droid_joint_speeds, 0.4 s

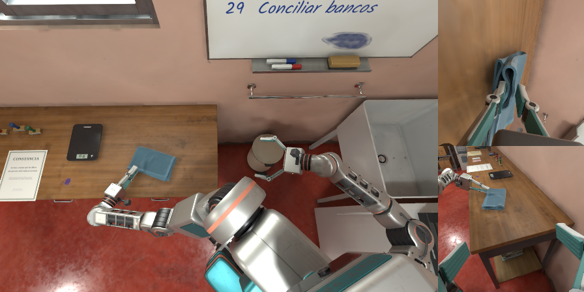R joints 76 -8 -88 87 -81 45 -63, 291 329 1073, -42 77 -48, 82 55 16, 144. L joints -37 18 122 45 135 -128 31, -146 763 841, 88 32 -36, 33 13 93, 19. Torso joints 361. Camera 6 293 1942, 22 21 -95, 70 -72 0

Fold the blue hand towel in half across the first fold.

[0.00, 0.00, 0.00, 0.00, 0.00, 0.00, 0.00, 0.00, -0.15, -0.15, -0.02, 0.50, -0.01, -0.05, 0.42, 0.87, 0.001]
